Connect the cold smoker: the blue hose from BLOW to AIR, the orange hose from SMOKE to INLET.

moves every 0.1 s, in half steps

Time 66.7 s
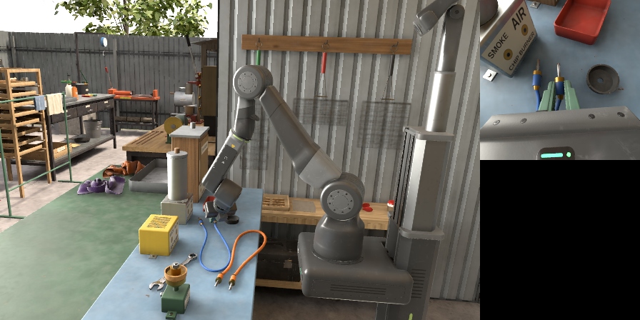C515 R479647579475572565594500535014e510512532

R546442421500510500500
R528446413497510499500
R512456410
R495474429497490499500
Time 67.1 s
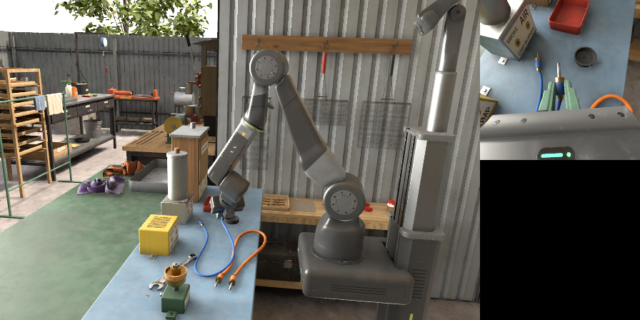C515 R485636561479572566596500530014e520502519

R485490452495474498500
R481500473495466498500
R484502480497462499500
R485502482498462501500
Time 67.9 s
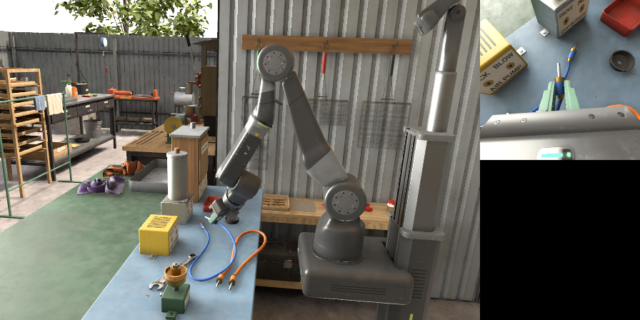C515 R478636550452575545568500573014e524500515

R483506483499464498500
R483506483499462498500
R481508483499462498500
R479508484500462500500
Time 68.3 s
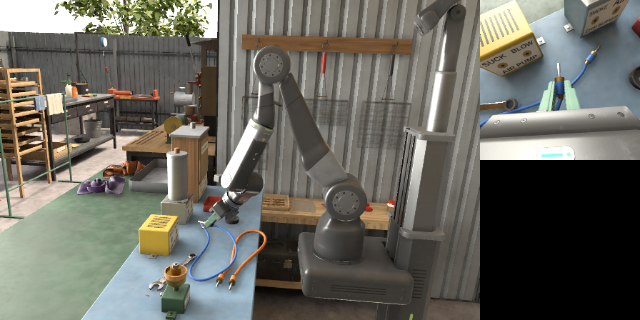C515 R475638547444577531549500587014e520502515

R480510482500462500500
R480510480500462500500
R476512481500462500500
R473518480500470500500
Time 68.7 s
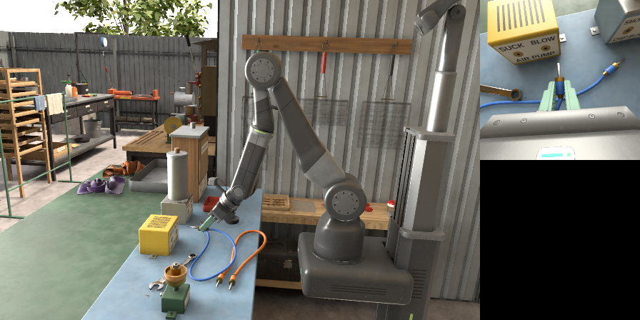C515 R470641543438577514523500597014e515505517

R472520481500480500500
R481512488500490500500
hold
R502498499
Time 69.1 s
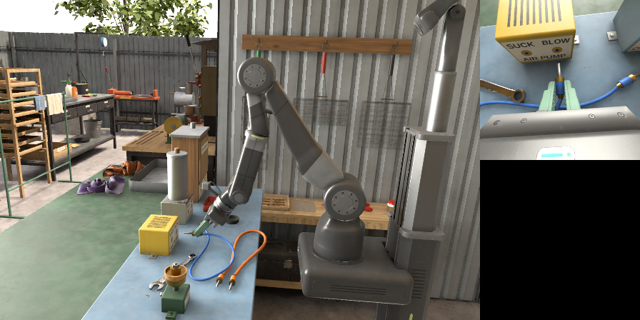C515 R465644541437578506510500599014e511509519

hold
R499498498
R489496500
R481494501500498500500
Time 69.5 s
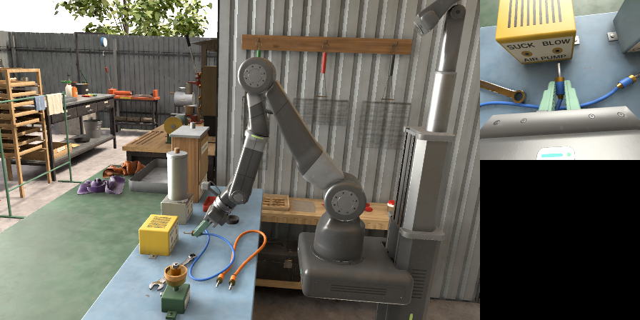C515 R465644540437578506510500599014e511509518

R477494502
R481496501
R483498500
R487498500
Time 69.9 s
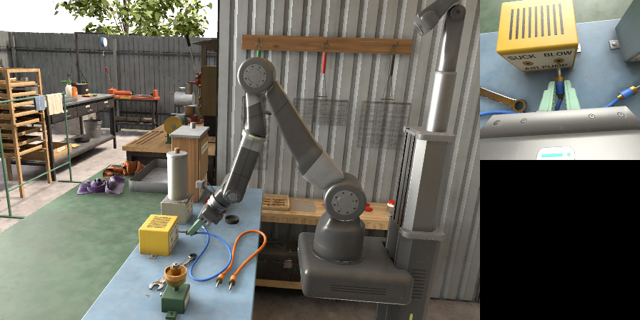C515 R460643541437578506509500600014e511509518

R490498502
R492498501
R496498499
R497498499
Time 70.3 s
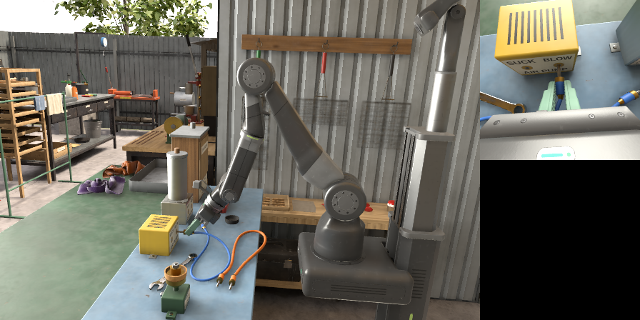C515 R457643541438578506510500600014e510509518

hold
hold
R491496499
R478496499
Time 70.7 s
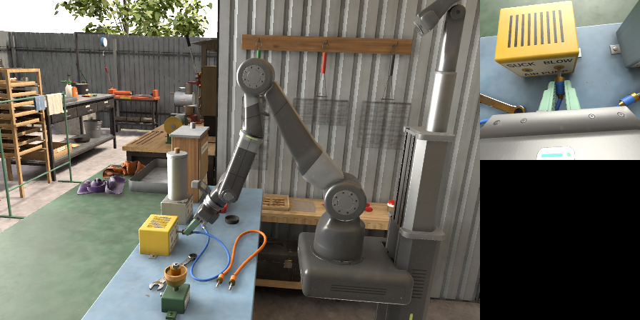C515 R456643541437578506510500600015e510509518

R472498500501500502500
R466500500
R462500501
R460500502499498504500
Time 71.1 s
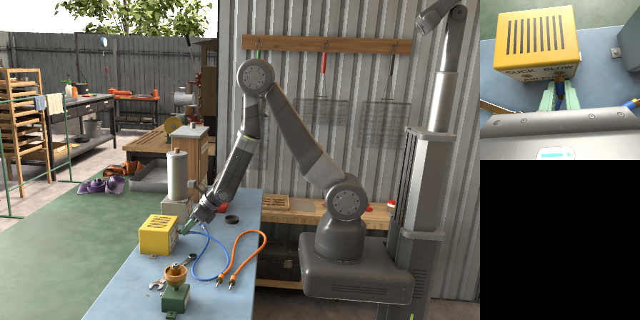C515 R453643542438579506510500599014e509510518

R460500502
R460500500
R470500500
hold
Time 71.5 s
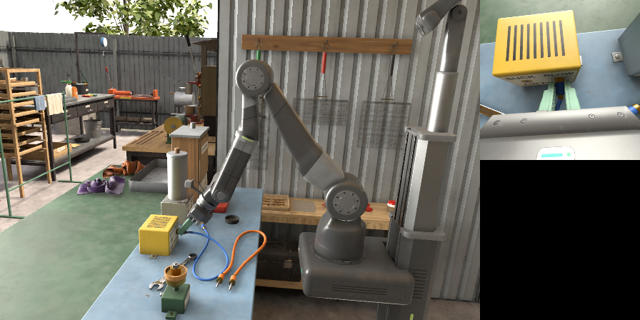C515 R451643542438578506510500599014e509511518

hold
R486498497
R495498498
R501496496501498502500
R505496496
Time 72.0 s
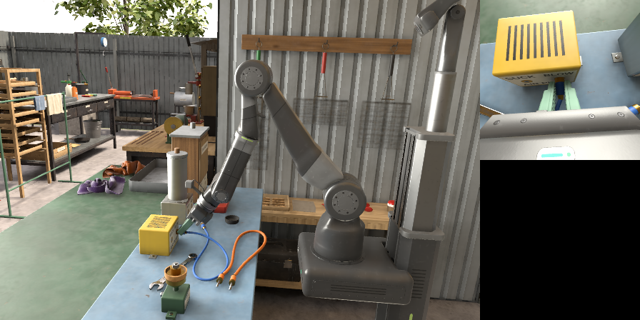C515 R451643542438578506510500599014e509510518

hold
hold
R505496496498500501517
hold
hold
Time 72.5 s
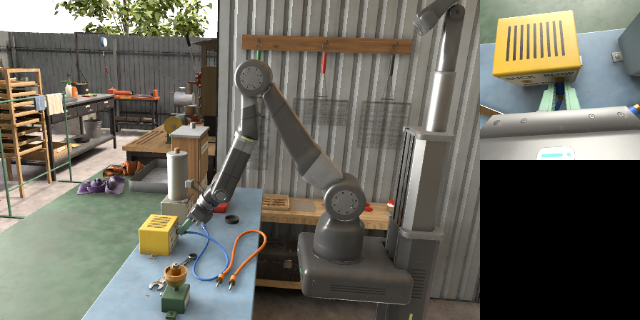C515 R451643542438578506510500599014e509510518

R505496496501498502500
hold
hold
R506494500
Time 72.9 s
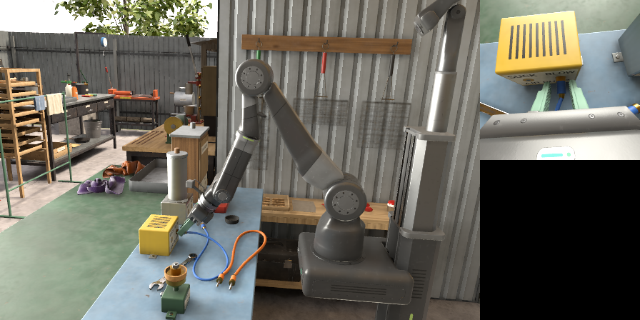C515 R451643541437577506509500600031e509510518

R528470500500502500500
R552444502500506500500
R564434511500520506500
R563438520503534514500
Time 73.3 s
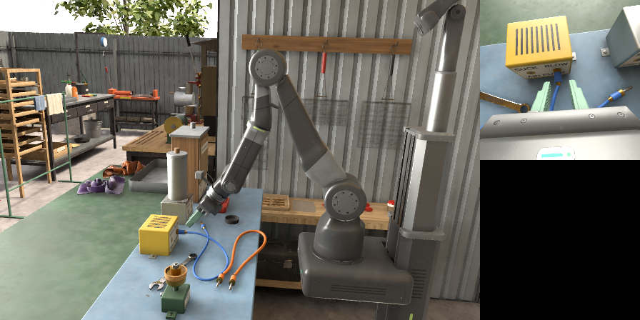C515 R461633543436576510516500599031e521501516

R552452526506542521500
R541466532510546526500
R533480539514548527500
R529488545515550522500
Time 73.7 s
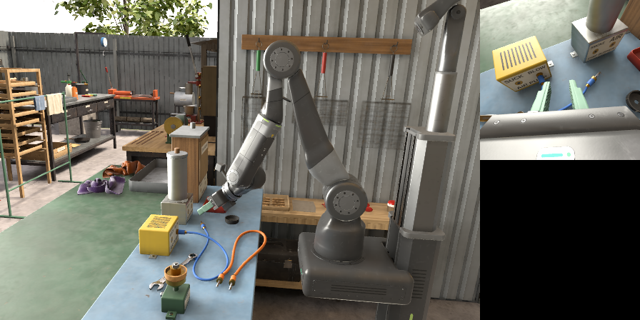C515 R470625549431562537547500588031e526498512

R526500548508552510500
R524510549499552498500
R519522546488552490500
R510530539479550484500
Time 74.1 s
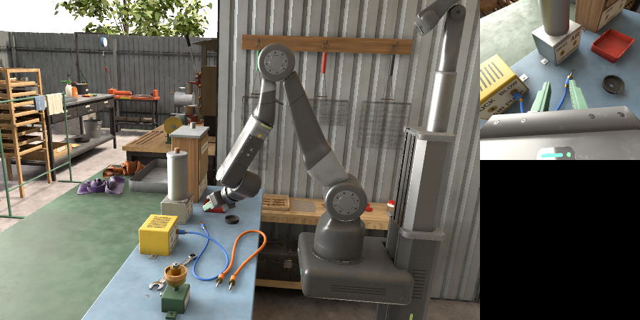C515 R475627560450561561577500564031e524499514

R502534533475548484500
R492538531474544486500
R477544530482536492500
R469548526490528497500
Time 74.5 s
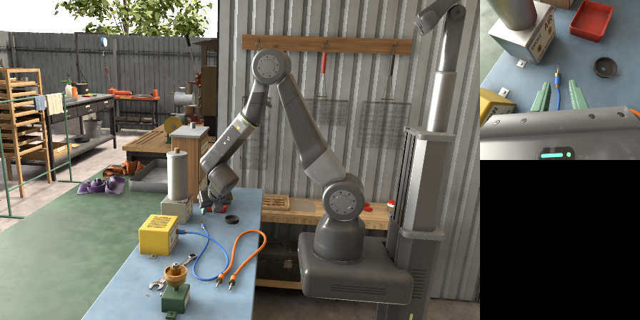C515 R472636567476575562593500536031e520503524

R478532515
R495510504500504500500
R504498499
R503498497500500500500
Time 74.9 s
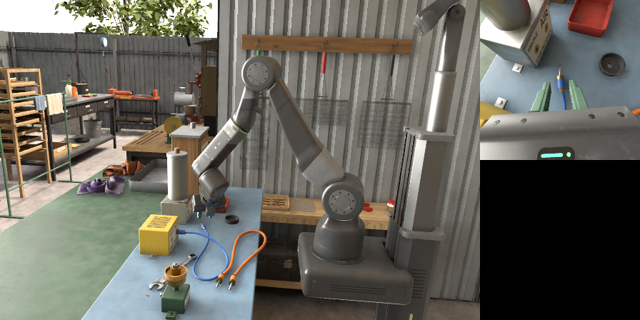C515 R469640569481576562596500529031e515507527

hold
R502498499
hold
hold
R498524511
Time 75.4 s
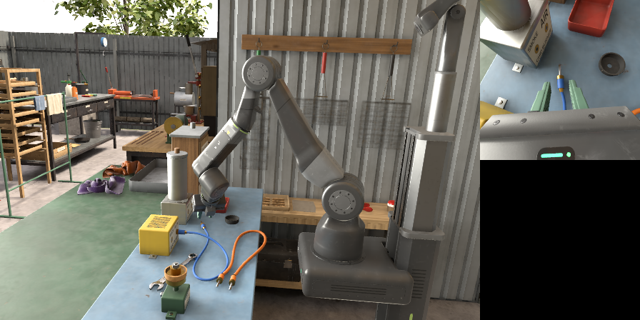C515 R469640569481576562596500529031e515507527

R494548524
R494550524
R497538514
R500526506
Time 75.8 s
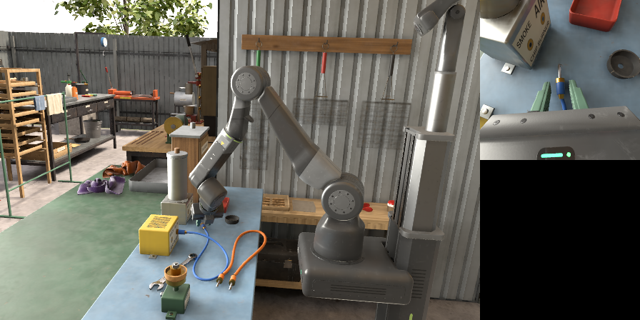C515 R468650573481576562596500529031e507515531

R501518502
R502510499
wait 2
R502498499500500500468
R502498499
